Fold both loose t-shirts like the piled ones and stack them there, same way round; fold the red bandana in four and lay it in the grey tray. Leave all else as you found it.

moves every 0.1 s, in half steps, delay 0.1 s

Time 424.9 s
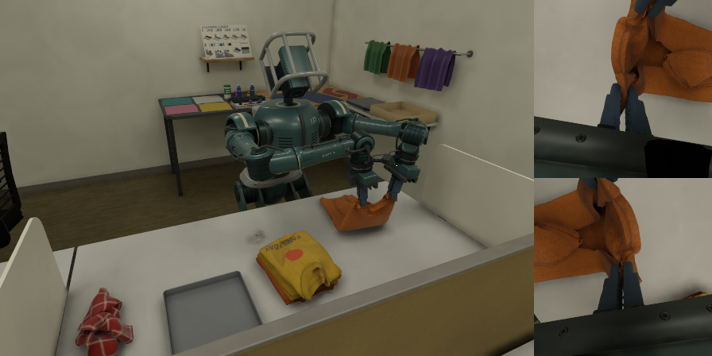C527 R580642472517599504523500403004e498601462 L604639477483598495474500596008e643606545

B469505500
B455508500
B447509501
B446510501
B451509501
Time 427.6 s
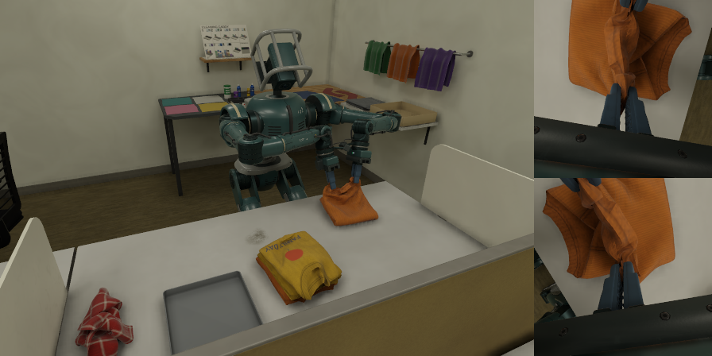C527 R566656522525594476522470407004e489604495 L590655532491594467475530592008e643614604

R497546517486500498500e520512506 L495550518486500498500
R497544512488500499500e518512505 L496548515488500499500
R497540508490500498500e512512503 L496544511490500498500
R498536505492500497500 L499540507492500497500
R499530503 L499532503495500498500
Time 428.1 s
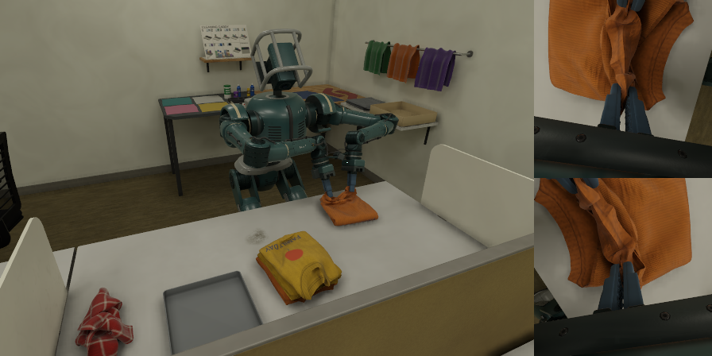C527 R566668526527590465520459411004e493607497 L588667536493590456476541588007e644620614

R499524503497500499500 L501524502
R500516500 L500518500
hold
hold
hold
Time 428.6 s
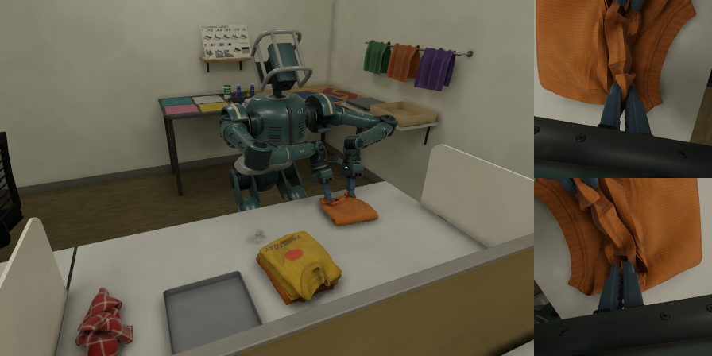C527 R565672526528589464520458412004e494610498 L588672536494589455476542587008e643622615

hold
hold
R499500498 L499502498
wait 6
R500500500510500502510 L502500499510500502506
R500498500518500505516 L502498499518500505512
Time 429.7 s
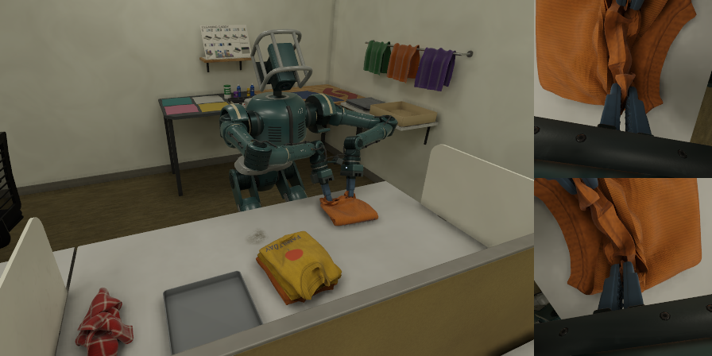C527 R565672526528589464520458412004e494610497 L588672536494589455476542587008e643622615

R500498500523500507500 L500498500522500505500e498490470
R500500504523500507503 L497500503522500505504
R498500510524500505500 L497500508522500505500
R497500512522500505500 L497500512523500507500
R496500515520500506500 L497500517522500505500
